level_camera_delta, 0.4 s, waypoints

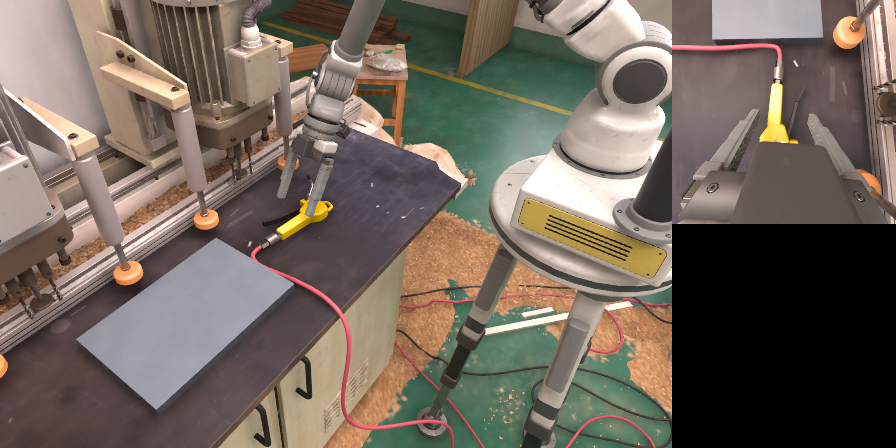R -77 635 800, -32 89 -33, -72 0 70, 72. Camera 689, 0 66 75, 100 0 0

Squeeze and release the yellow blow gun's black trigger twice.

R488533488500501501497
